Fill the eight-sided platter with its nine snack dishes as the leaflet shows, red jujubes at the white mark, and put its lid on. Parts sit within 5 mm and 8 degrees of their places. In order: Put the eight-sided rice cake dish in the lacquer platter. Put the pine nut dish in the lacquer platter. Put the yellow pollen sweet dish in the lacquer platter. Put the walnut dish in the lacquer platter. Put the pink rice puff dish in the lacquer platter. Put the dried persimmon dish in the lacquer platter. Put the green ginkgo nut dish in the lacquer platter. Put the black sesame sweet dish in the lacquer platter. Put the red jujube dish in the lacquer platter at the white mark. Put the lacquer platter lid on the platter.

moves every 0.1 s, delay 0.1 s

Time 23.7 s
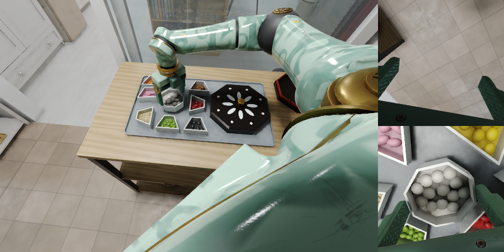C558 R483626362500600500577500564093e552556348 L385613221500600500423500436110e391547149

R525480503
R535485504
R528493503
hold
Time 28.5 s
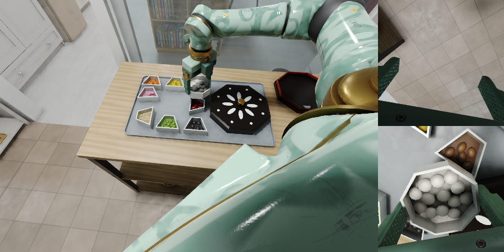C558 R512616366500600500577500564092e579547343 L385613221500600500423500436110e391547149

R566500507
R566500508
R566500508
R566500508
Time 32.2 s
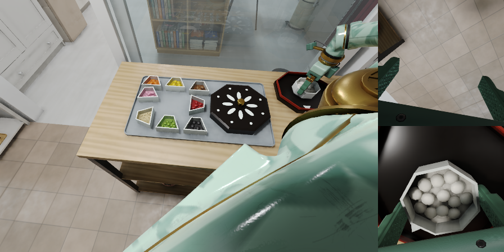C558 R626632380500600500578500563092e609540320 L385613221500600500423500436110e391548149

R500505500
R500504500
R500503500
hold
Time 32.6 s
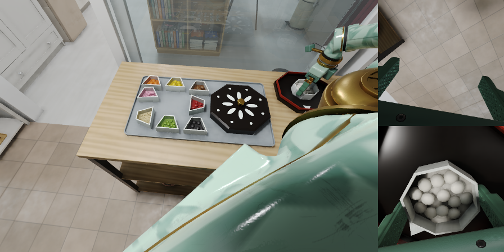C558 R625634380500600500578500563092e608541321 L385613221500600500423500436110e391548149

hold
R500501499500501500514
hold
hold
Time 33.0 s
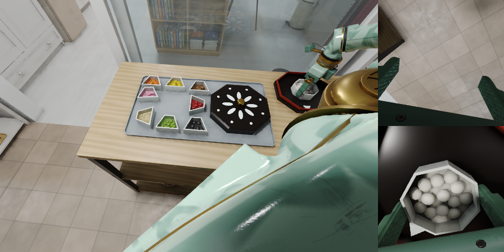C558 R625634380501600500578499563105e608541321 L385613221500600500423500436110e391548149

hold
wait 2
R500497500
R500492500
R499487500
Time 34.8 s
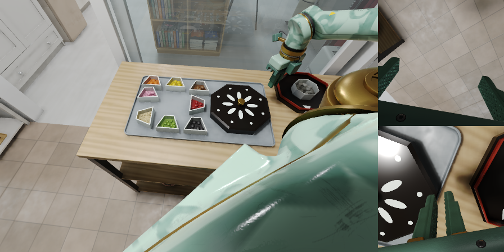C558 R577618369500600500589500545012e614535312 L385613221500600500423500436110e391548149

R436501484499508500500
R436501485499508501500
R436501485500508501500
R437500485500509500500
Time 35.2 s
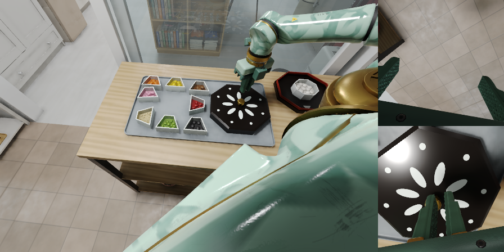C558 R549618363500600500594500534012e607539322 L385614221500600500423500436110e391548149

R437500485500509500500
R436501485500508501500
R436501485500508501500e454512530
R437500485500508500500
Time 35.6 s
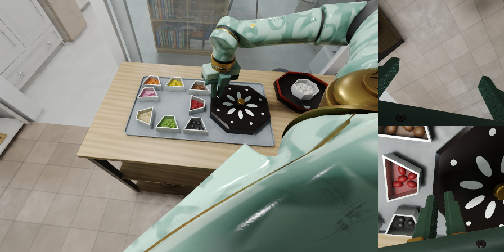C558 R521619356500600500598500522012e591545336 L385613221500600500423500436110e391548149

R437500486500508500500
R437501485500508501500
R437500485500508501500
R439500486500507501500
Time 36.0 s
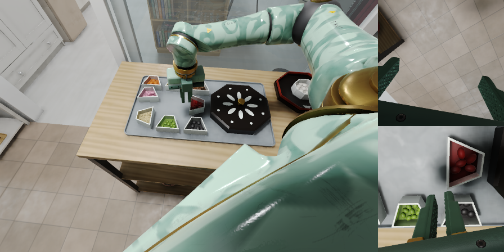C558 R494618350500600500600500509012e568550346 L385613221500600500423500436110e391547149

R443502487500507501500
R452506489501506500500
R462510491501505500500
R473514493500503501500
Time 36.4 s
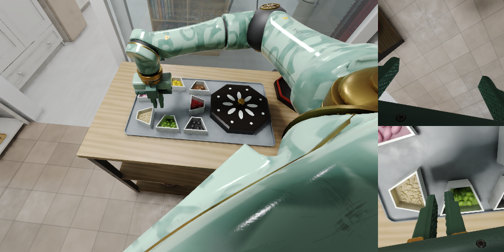C558 R473619345500600500600500500012e544554349 L385613221500600500423500436110e391547149

R483516496500502501500
R492513499
R498510500
R500505500
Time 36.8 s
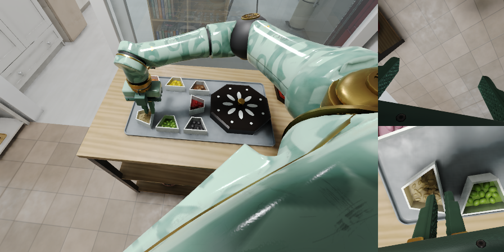C558 R464625343500600500600500497012e535558347 L385613221500600500423500436110e391547149

hold
hold
R501505500500501501500
R501510501
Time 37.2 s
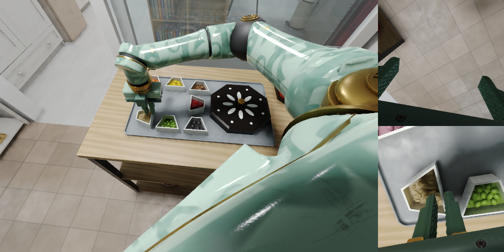C558 R464626343500600500600500497012e535559347 L385613221500600500423500436110e391547149

R500513501
R500514500
R500511499
R501507500
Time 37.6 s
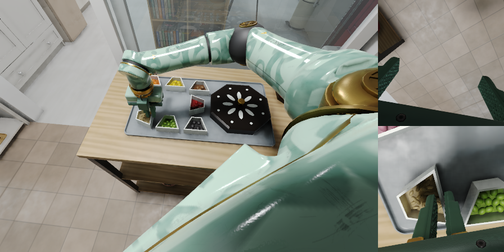C558 R464632343499600500600501496012e535562346 L385613221500600500423500436110e391547149

hold
R500501500
R500500500500500500488
hold
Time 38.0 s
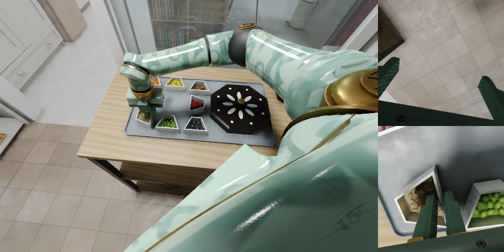C558 R464633343499600500600501496012e535563345 L385613221500600500423500436110e391547149

hold
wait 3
R500497499
R500492499
R500486500
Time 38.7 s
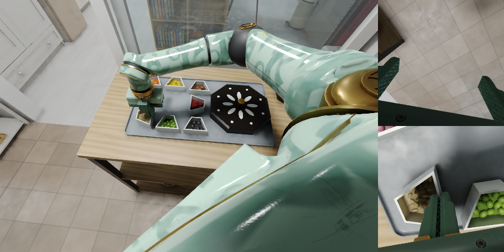C558 R464632343499600500600501496002e535563345 L385613221500600500423500436110e391547149

R501482500
R502478500500501500500
R505476500
R513477500500502500500
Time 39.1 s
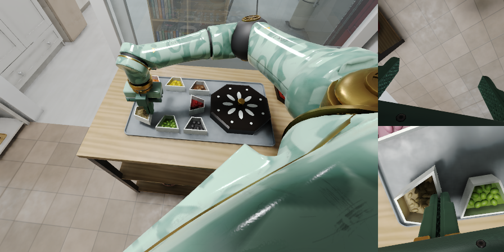C558 R464625344499600500600501495002e536559347 L385613221500600500423500436110e391547149

R522479502500503500500
R533484503500504499500
R542489504500505499500
R552494505499507500500
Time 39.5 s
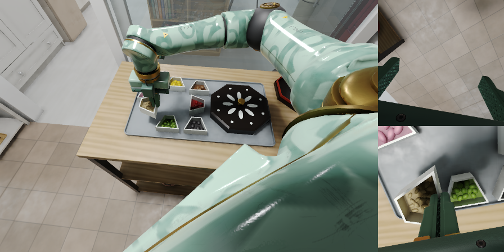C558 R473616344499600501600501491002e546554349 L385613221500600500423500436110e391547149

R559498505499508500500
R564501505500509499500
R565501505500509499500
R565501505499509499500
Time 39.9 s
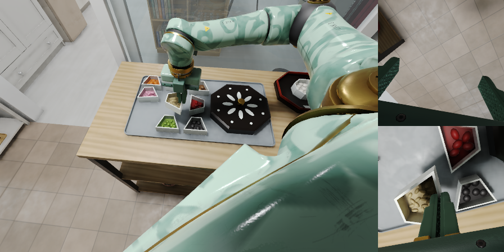C558 R497614346499600501598501480002e570551346 L385613221500600500423500436110e391547149

R565501505499509499500
R565501506500509499500
R565500505500509500500
R565500505500509500500
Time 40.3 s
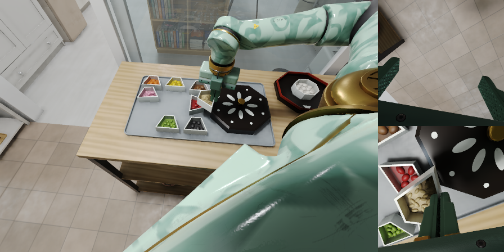C558 R525614349499600500594501467002e595544333 L385613221500600500423500436110e391547149

R565500505500509499500
R564500506500509499500e531481459
R564500506500509500500e527484458
R564501505500509500500e521485461
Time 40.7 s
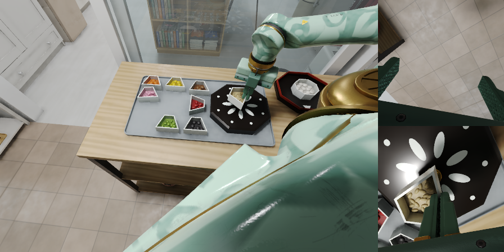C558 R553614351500600501589500455002e612535316 L385613221500600500423500436110e391547149

R565501505500509499500e516486465
R564500506500509499500e512489469
R564500506500509500500e509492473
R564500506500508500500e507494478
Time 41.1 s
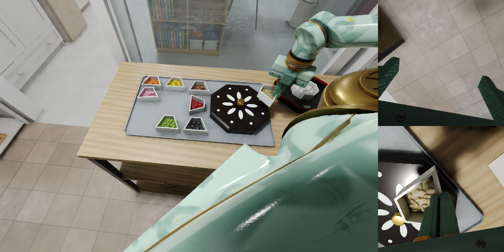C558 R581614354500600500582500443002e619529300 L385613221500600500423500436110e391547149

R564500506500508499500e505497483
R564500506500509499500
R564500506501509499500
R561501505501509499500
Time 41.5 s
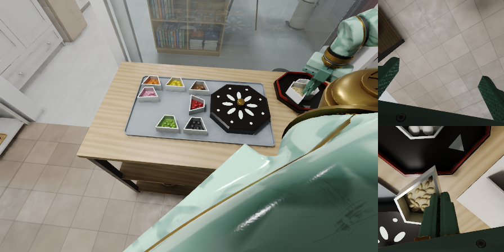C558 R609614356499600500574500433002e621527292 L385613221500600500423500436110e391547149

R556502505500508499500
R547506505500506500500e499510508
R538510504500505499500e499513508
R527513503500504499500
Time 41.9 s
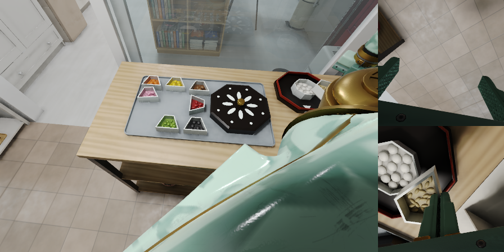C558 R634615358499600500566501425002e621530294 L385613221500600500423500436110e391547149

R518514502
R509513502501501499500
R502509501
R500505500500500500500
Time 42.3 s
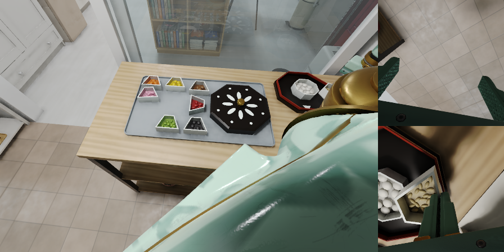C558 R642621359500600500563500422002e621534297 L385613221500600500423500436110e391547149

hold
hold
hold
hold
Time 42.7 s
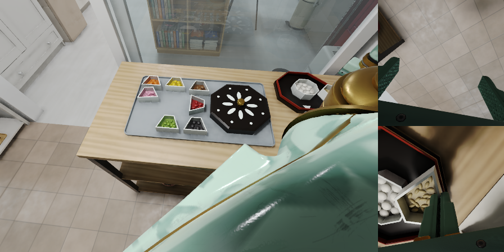C558 R642622359500600500563500422002e621535298 L385613221500600500423500436110e391547149

R499502499
R499504500
R500504500
R500504500
R500505500
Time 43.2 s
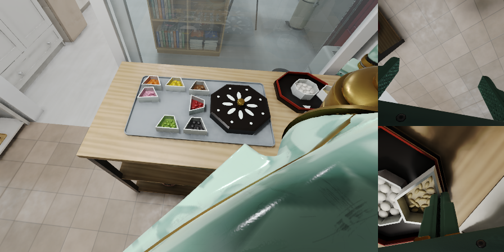C558 R642623359500600500563500422002e620535298 L385613221500600500423500436110e391548149

R500505500
R499505501
R499505502
R499505501
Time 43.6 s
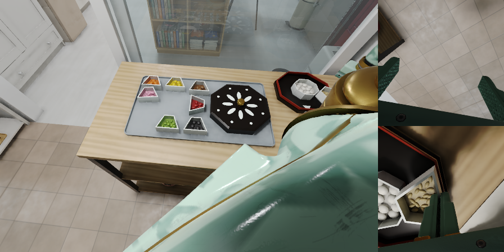C558 R642625359500600500563500422002e620536299 L385613221500600500423500436110e391548149

R499506500
R499506500
R500506500
R501505499
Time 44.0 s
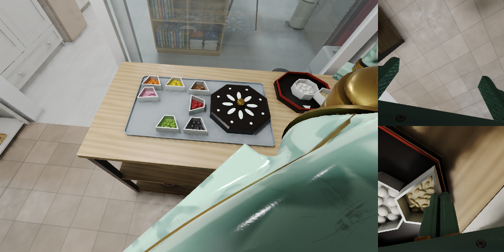C558 R642628360500600500563500422002e620537300 L385613221500600500423500436110e391547149

R501505499
R500506499
R500506500
R500506500
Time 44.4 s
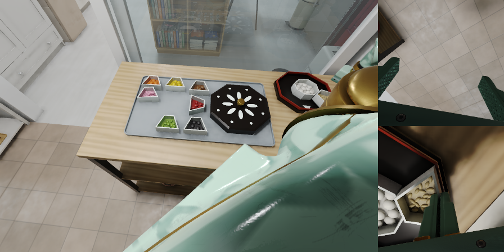C558 R642630359500600500563500422002e619538301 L385613221500600500423500436110e391547149

R500505500
R500505500
hold
hold
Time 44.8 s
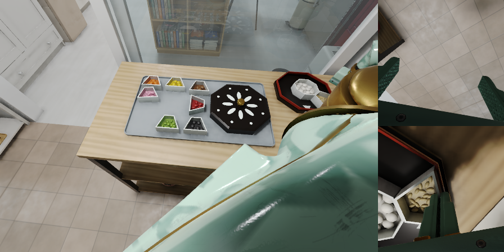C558 R642632359500600500563500422002e619540302 L385613221500600500423500436110e391547149

hold
R500501500500500500510
hold
hold
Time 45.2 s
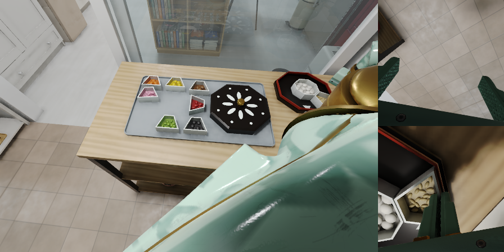C558 R642633359500600500563500422012e619540302 L385613221500600500423500436110e391547149

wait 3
R500497499
R500493499
R499489500e502496493
R496486501500498500500
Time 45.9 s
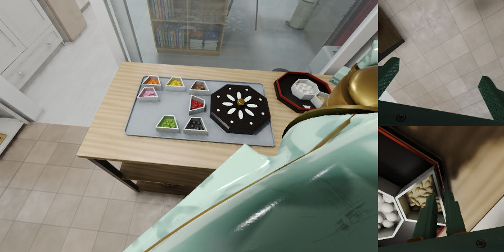C558 R642631359500600500563500422012e619539301 L385613221500600500423500436110e391548149

R489486502500495500500
R480487502500492500500
R470491503500487500500
R461496505500483500500
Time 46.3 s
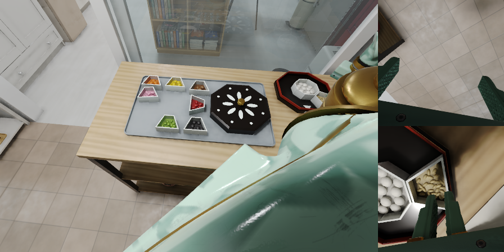C558 R637625360500600501568500427012e620535298 L385613221500600500423500436110e391547149

R451499507500479500500
R443500508500475501500e497499509
R438501508500473501500e496502511
R437501508500473501500e493504518
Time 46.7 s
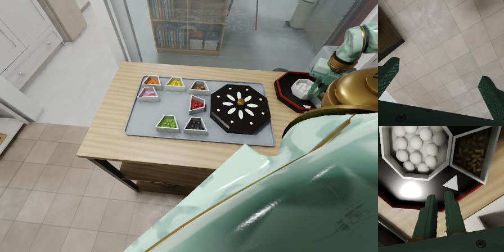C558 R617624363500600501587500451012e620532300 L385613221500600500423500436110e391547149

R437501508500473500500
R437501509500473500500
R437501509499473501500
R437500508499473501500
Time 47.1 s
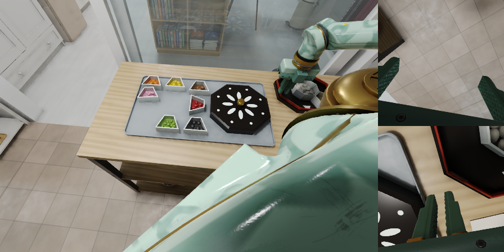C558 R589624367500600501599500490012e616534309 L385613221500600500423500436110e391548149

R436500508500473501500
R437500508500473500500
R437501509500473500500
R437501509500473501500
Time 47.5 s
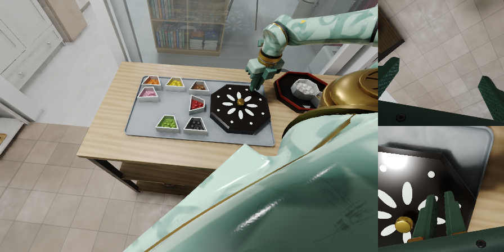C558 R562624371500600500595500531012e607539322 L385613221500600500423500436110e391548149

R437500509500473501500
R437500508500473501500e460512530
R437501508501473500500
R437500509501473500500
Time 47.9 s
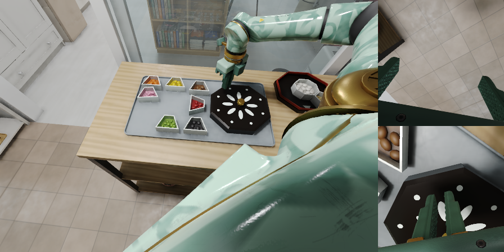C558 R534624374500600499575501566012e591546336 L385613221500600500423500436110e391548149

R438500509500473500500
R439500509500473501500
R443502507500475501500
R449503507501478501500
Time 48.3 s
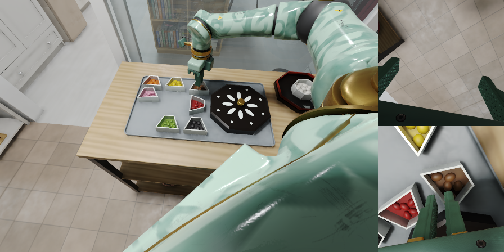C558 R507624379500600499542500591012e569549346 L385613221500600500423500436110e391548149

R458504506501482501500
R468505504500486500500
R479504503500491500500
R488503502501495501500
